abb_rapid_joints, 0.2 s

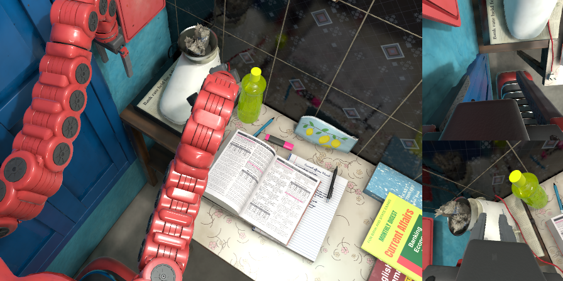R joints 34 23 -29 14 -10 -29 46, 816 -57 353, 66 31 -68, -33 -70 -63, 21. L joints -32 36 24 5 -14 -40 -21, 676 224 330, 0 0 -100, 0 -100 0, 80. Torso joints 684. Camera 255 -371 1250, 36 23 -90, 55 -83 1
T_ROB_R: MoveAbsJ [33.9,23.2,-29.1,14.2,-10.0,-29.3,45.9], vmax, fine, tool0;
T_ROB_R: g_MoveTo 21.0;
T_ROB_L: MoveAbsJ [-32.4,35.6,24.0,4.6,-14.2,-39.6,-21.3], vmax, fine, tool0;
T_ROB_L: g_MoveTo 80.0;
Set_torso [684.4];

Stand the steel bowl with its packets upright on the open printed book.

T_ROB_R: MoveAbsJ [31.9,23.5,-28.8,12.9,-10.4,-26.3,38.0], vmax, fine, tool0;
T_ROB_L: MoveAbsJ [-32.1,35.6,23.7,4.5,-14.3,-39.6,-21.1], vmax, fine, tool0;
